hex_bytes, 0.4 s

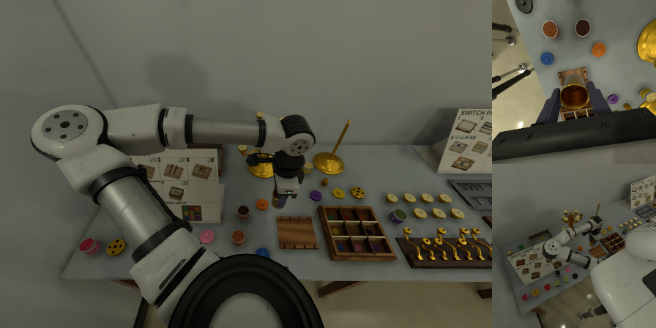R 97 458 287, 0 100 0, -1 0 100, 45. Base. Head 0 48. Camera 696, 0 74 67, 100 0 0

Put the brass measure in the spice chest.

3237DC823800800800AE8800800800800800
